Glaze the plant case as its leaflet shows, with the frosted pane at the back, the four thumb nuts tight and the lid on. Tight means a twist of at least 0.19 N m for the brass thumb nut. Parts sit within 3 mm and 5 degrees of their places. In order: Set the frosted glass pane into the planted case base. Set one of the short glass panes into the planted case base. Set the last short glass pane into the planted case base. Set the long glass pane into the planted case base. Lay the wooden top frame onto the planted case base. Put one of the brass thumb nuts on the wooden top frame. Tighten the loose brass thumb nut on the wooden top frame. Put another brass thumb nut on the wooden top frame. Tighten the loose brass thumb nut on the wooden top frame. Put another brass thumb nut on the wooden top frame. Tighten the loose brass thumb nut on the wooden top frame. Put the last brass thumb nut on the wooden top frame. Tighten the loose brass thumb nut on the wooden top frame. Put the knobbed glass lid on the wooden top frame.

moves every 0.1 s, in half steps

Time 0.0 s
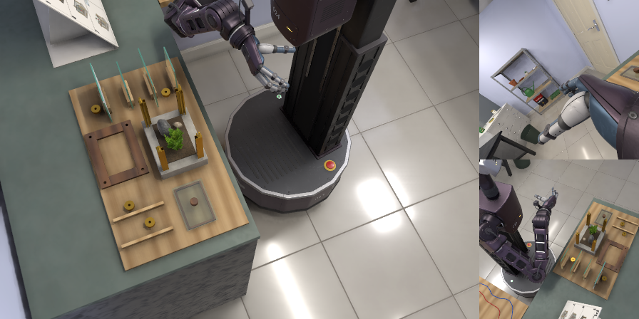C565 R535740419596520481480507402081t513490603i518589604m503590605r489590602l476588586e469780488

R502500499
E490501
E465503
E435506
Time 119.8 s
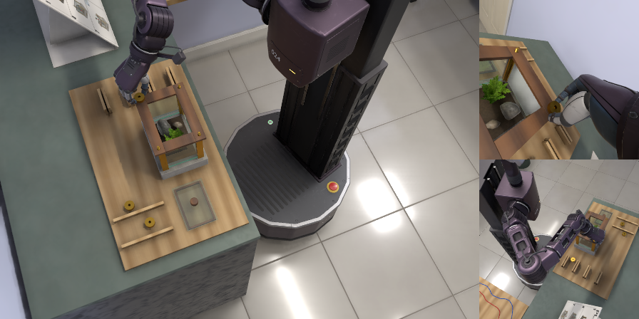C565 R447757409500600500430500429012t511521605i513553606m506538558r492533553l482534548e449710492

Rt502496500i499505500
Rt498498500i502503500
Rt490500500i508500500
Rt486505500i513496500
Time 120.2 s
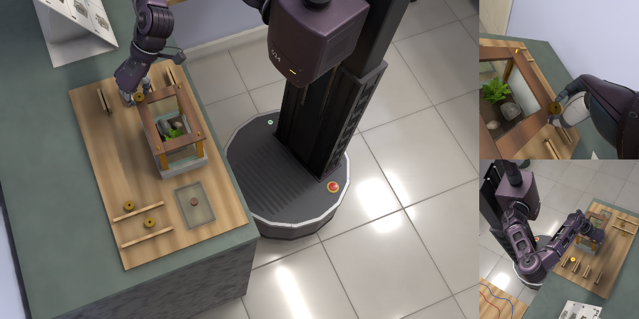C565 R447757409500600500430500429017t509517605i516557606m506538558r492533553l482534548e448709492

Rt486507500i512494500
Rt494508499i506493499
Rt503510499i499491498
Rt508511499i494489497
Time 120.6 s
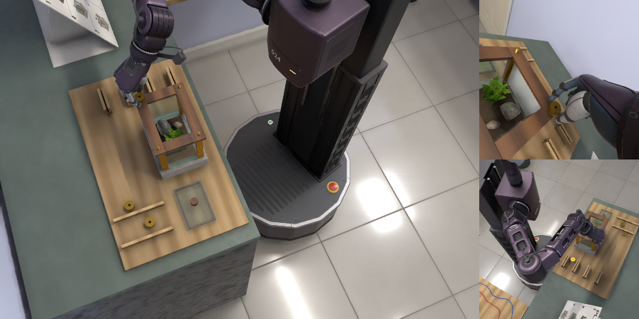C565 R447757409500600500430500429005t498526605i526549605m506538558r492533553l482534548e449709492

Rt510507500
Ri495492498
Rt509505500i495493498
Rt509506499i494493497
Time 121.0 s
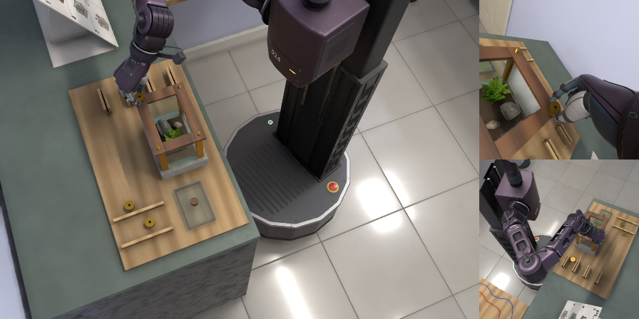C565 R447757409500600500430500429004t501526605i524549606m506538558r492533553l482534548e449709492

Rt511506499i494493497
Rt511507498i494493496
Rt512508498i495492497
Rt511509498i495491497
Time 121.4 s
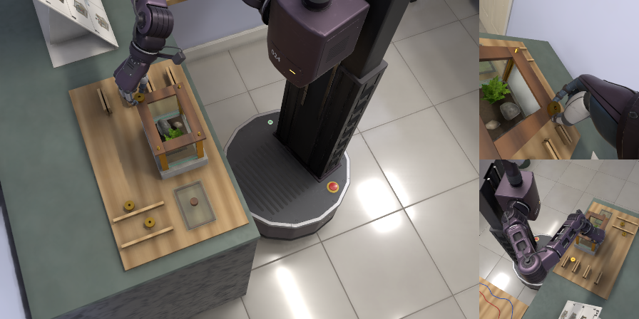C565 R447757409500600500430500429009t506523605i517552606m506538558r492533553l482534548e449710492

Rt510510497i497491497
Rt506500500i498501500
Rt504497500i499503500
Rt503496500i499505500
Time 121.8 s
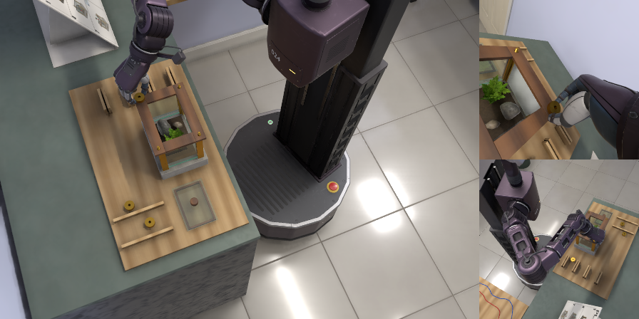C565 R447757409500600500430500429013t511520605i513554606m506538558r492533553l482534548e448710492

Rt500497500i500504500
Rt493499500i506501500
Rt487503500i512497500
Rt486506500i514493500
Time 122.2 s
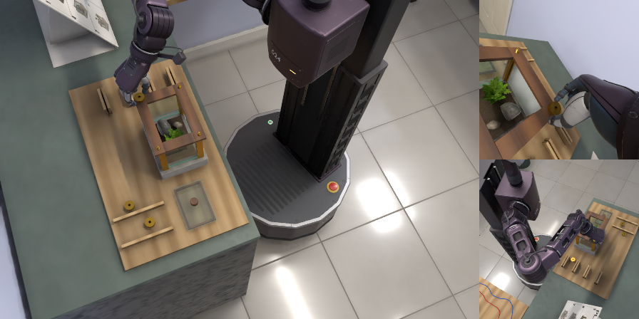C565 R447757409500600500430500429017t506518605i518557606m506538558r492533553l482534548e448709492

Rt491508500i509493500
Rt499509500i501492499
Rt506511499i495490497
Rt509511499i493489497
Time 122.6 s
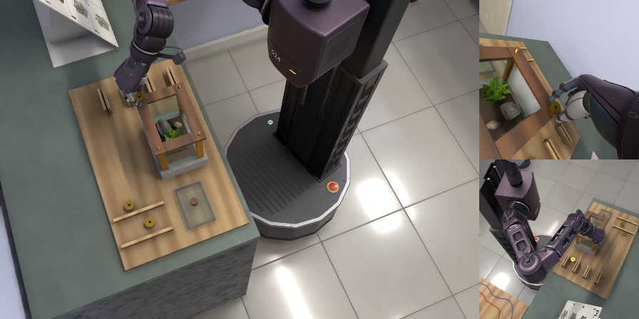C565 R447757409500600500430500429004t499527605i526548605m506538558r492533553l482534548e449709492

Rt510506500i495492498
Ri495492498
Rt510505500i494492497
Rt510506498i494492496
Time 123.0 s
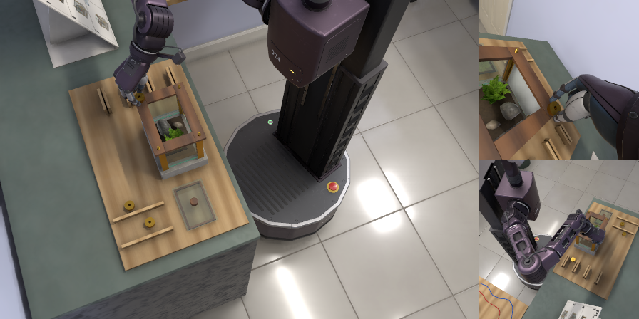C565 R447757409500600500430500429005t501526605i524549606m506538558r492533553l482534548e449709492

Rt511507498i494492496
Rt511508497i494492496
Rt510509498i494492497
Rt509510497
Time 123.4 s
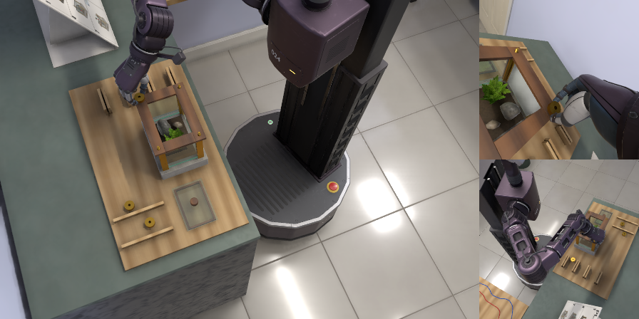C565 R447757409500600500430500429010t508522605i516552606m506538558r492533553l482534548e448710492

Rt508511497
Rt503499500i499502500
Rt502496500i499505500
Rt501496500
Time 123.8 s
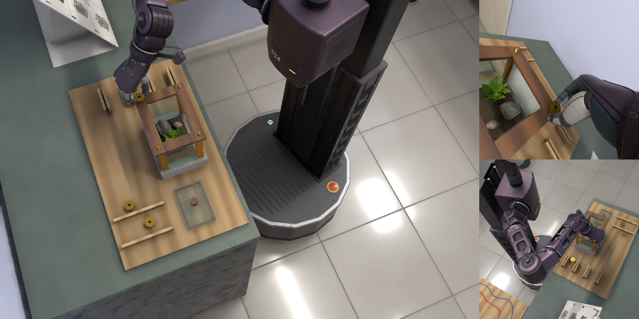C565 R447757409500600500430500429013t512520605i513554606m506538558r492533553l482534548e448710492

Rt496497500i503503500
Rt489501500i509499500
Rt485505500i513495500
Rt488507500i512493500
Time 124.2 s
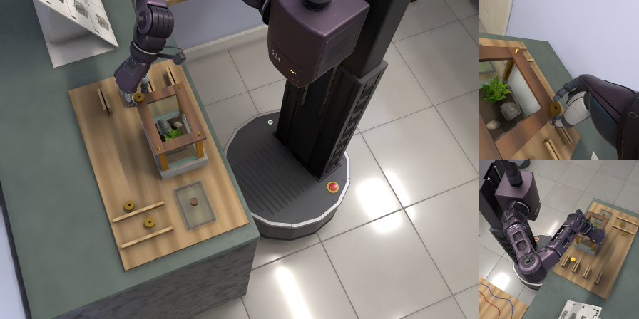C565 R447757409500600500430500429016t503519605i521556606m506538558r492533553l482534548e449709492

Rt496509499i505492499
Rt504510499i498490498
Rt508511499i493489497
Rt509506500
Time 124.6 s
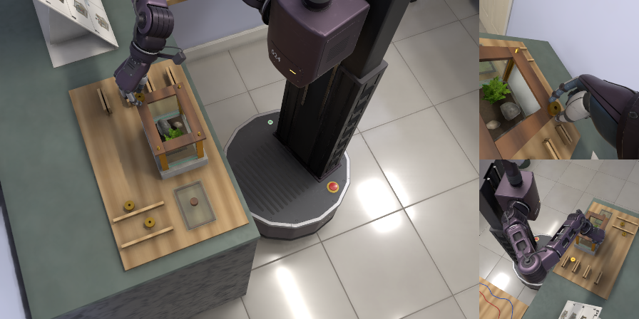C565 R447757409500600500430500429002t500528605i525547605m506538558r492533553l482534548e449709492

Ri495493498
Rt509505500i495493498
Rt510505499i495494497
Rt510506498i494493496
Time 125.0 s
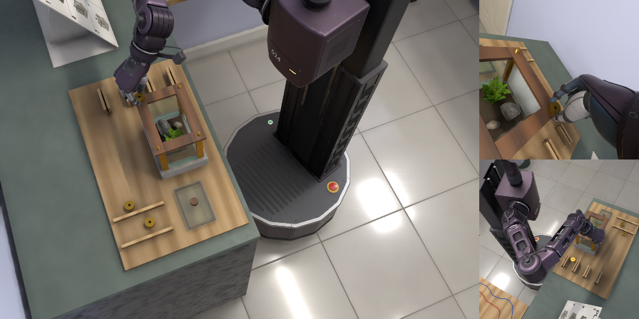C565 R447757409500600500430500429005t502526605i522549606m506538558r492533553l482534548e449709492

Rt511507498i494493496
Rt510508498i494492497
Rt510509497
Ri498491497
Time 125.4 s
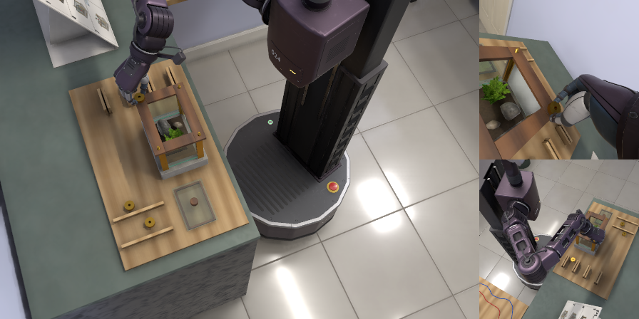C565 R447757409500600500430500429011t509522605i515552606m506538558r492533553l482534548e448710492

Rt504500500i498501500
Rt503497500i498504500
Rt503496500i499505500
Rt499497500i502504500
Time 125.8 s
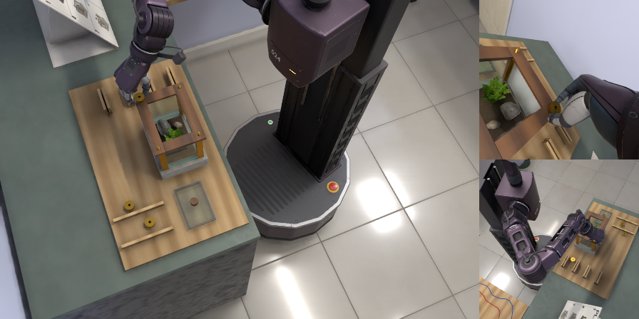C565 R447757409500600500430500429015t513519605i512555606m506538558r492533553l482534548e448709492

Rt491499500i507501500
Rt486504500i512497500
Rt486507500i513493500
Rt492508500i507493500
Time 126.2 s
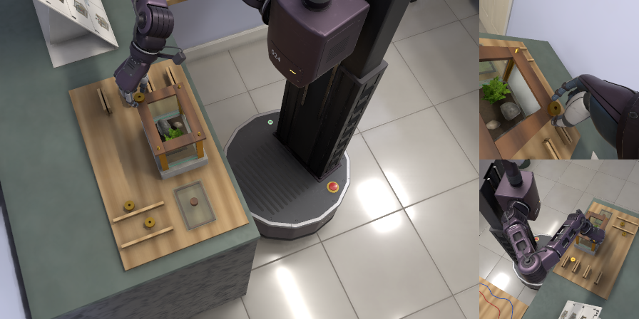C565 R447757409500600500430500429013t500520605i524554606m506538558r492533553l482534548e449709492

Rt501509500i500491499
Rt507511499i494489497
Rt509511499i494489497
Rt509506500i495493498
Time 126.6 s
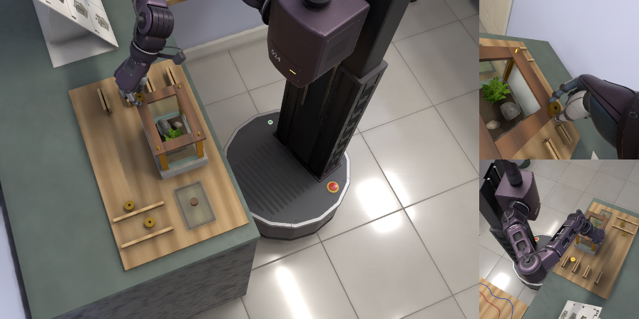C565 R447757409500600500430500429002t500528605i525547605m506538558r492533553l482534548e449709492

Rt509505500
Rt509505499i494494497
Rt510506498i494493496
Rt511507498i494493496
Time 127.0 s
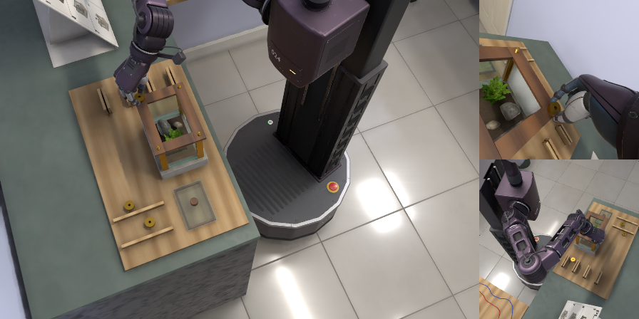C565 R447757409500600500430500429006t503525605i521550606m506538558r492533553l482534548e448710492

Rt511508498i494493497
Rt511509497i495492497
hold
Rt508511497
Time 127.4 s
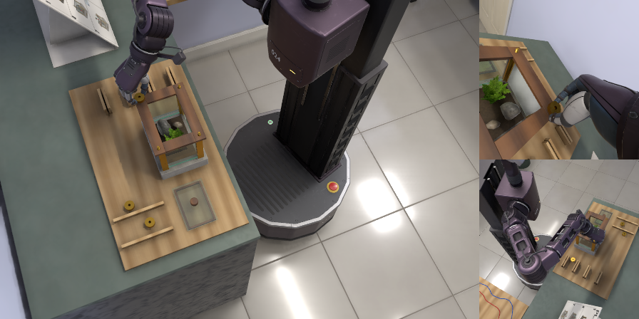C565 R447757409500600500430500429011t510521605i514552606m506538558r492533553l482534548e448710492

Rt503499500i498503500
Rt502496500i498506500
Rt500496500i499505500
Rt495498500i505503500
